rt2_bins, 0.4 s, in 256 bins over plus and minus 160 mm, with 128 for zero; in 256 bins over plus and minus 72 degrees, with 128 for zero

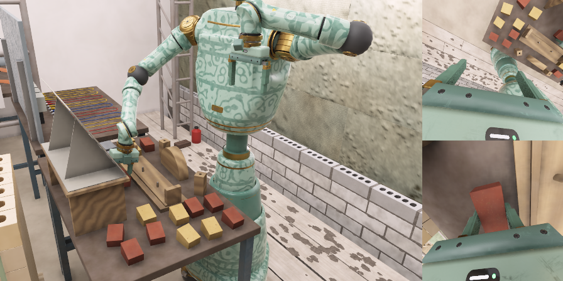R 465 -237 41, 19 -6 -98, -94 28 -19, 50. L 317 263 504, 0 0 -100, 0 -100 0, 110. Base. Camera 1200 895 800, -69 -60 -41, -67 75 2

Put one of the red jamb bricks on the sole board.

0 112 168 162 129 132 129 158 128 128 128 128 128 128 0 128 128 128
